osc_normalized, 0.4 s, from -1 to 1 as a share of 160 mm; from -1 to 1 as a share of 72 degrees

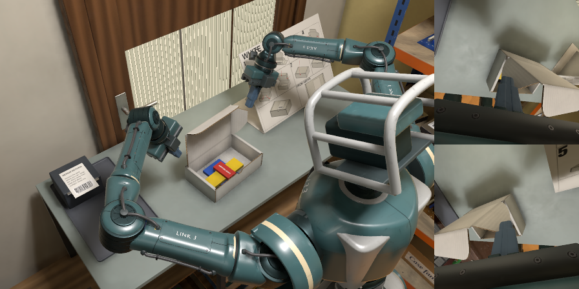R 538 -155 179, -4 43 -90, -11 -90 -42, 0. L 506 155 176, 5 -43 -90, 29 -86 43, 0. Base. Camera -208 585 1059, 54 -44 -72, -63 -78 1

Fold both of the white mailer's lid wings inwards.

[0.038, 0.273, 0.019, -0.001, 0.012, -0.030, 1.00, 0.082, -0.243, 0.018, -0.001, 0.013, 0.033, 1.00, 0.000, 0.000, 0.000]
